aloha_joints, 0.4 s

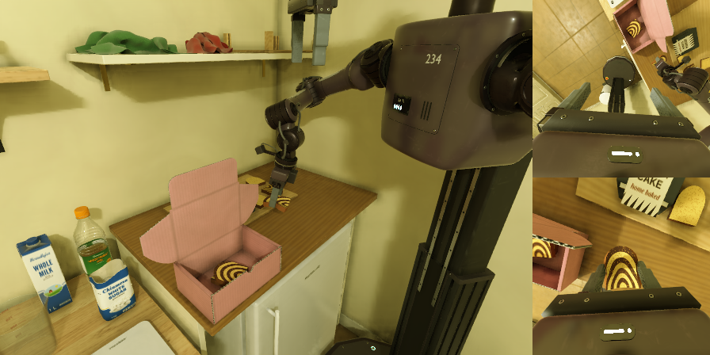R joints 43 63 -64 124 -84 -38 173, 368 -254 1032, 18 -9 -98, -48 -88 -1, 58. L joints 169 6 -126 100 -47 73 -172, 376 -7 1460, 0 0 -100, 0 -100 0, 110. Torso joints 937. Base. Camera 563 527 1472, -19 -89 -41, -98 20 0
[2.947, 0.098, -2.192, 1.742, -0.819, 1.274, -3.002, 1.00, 0.746, 1.092, -1.121, 2.156, -1.470, -0.668, 3.021, 0.53, 0.937, 0.000, 0.000, 0.000]

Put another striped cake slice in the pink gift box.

[2.947, 0.100, -2.194, 1.743, -0.818, 1.273, -3.003, 1.00, 0.866, 1.047, -1.280, 2.196, -1.436, -0.670, 2.938, 0.53, 0.937, 0.000, 0.000, 0.000]
